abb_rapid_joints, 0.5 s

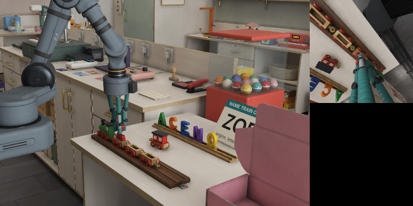R joints -41 65 14 133 -6 35 54, 426 -4 83, 4 1 -100, -100 0 -4, 20. Torso joints 730. Base. Camera -259 -1178 572, 56 78 -28, 81 -58 1
MoveAbsJ [-40.5,65.1,14.5,133.4,-6.4,35.3,53.9], vmax, fine, tool0;
g_MoveTo 19.9;
Set_torso [730.2];
Set_base [0.0,0.0,0.0];

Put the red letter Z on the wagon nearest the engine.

MoveAbsJ [-40.7,65.4,15.8,133.9,-5.7,33.1,54.2], vmax, fine, tool0;
g_MoveTo 10.6;
